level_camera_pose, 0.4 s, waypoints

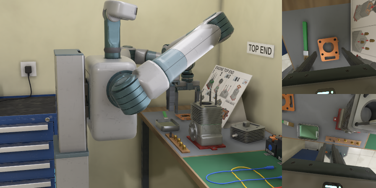R 135 428 1726, 0 100 0, 22 0 -97, 24. L 249 522 2044, 0 100 0, 96 0 26, 108. Base. Camera 1428, 0 21 98, 100 0 0
R534607682500600500522500403024 L562630761500600500596500526108 B500500500

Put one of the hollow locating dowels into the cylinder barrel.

R534614681
